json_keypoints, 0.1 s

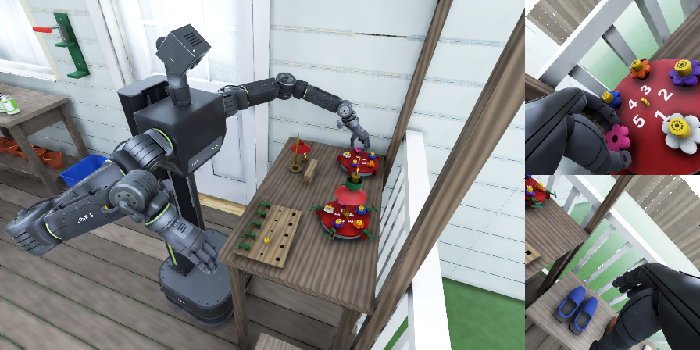R 402 -379 249, 0 0 -100, 99 17 0, 81, tips 13 -10 103, 18 89 104, 3 90 105, -11 90 102, -24 88 86. L 579 541 67, 1 0 -100, -100 1 -1, 32, tips 12 -17 104, 20 -61 105, 5 -62 105, -9 -36 47, -18 -35 43. Base. Camera 711 -630 774, -38 68 -62, 88 48 0
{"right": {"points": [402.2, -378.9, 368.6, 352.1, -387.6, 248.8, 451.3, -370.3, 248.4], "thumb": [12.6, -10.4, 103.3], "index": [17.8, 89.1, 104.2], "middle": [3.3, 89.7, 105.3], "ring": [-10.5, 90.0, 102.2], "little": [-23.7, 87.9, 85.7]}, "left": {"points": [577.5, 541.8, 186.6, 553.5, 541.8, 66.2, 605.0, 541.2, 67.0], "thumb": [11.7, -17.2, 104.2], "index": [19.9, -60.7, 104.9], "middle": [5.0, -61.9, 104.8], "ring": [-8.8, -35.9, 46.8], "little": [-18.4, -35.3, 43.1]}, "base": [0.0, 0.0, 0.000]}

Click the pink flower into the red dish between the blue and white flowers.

{"right": {"points": [402.5, -379.1, 368.5, 352.4, -387.6, 248.8, 451.5, -370.3, 248.3], "thumb": [12.5, -10.3, 103.3], "index": [17.8, 89.0, 104.3], "ring": [-10.6, 89.9, 102.2]}, "left": {"points": [577.6, 541.1, 185.3, 552.5, 541.1, 65.0, 605.7, 540.4, 65.6], "thumb": [11.7, -16.2, 104.2], "index": [20.0, -62.2, 104.8], "middle": [5.0, -63.4, 104.8], "ring": [-9.0, -36.1, 46.5], "little": [-18.0, -34.9, 43.5]}, "base": [-0.1, 0.1, 0.000]}
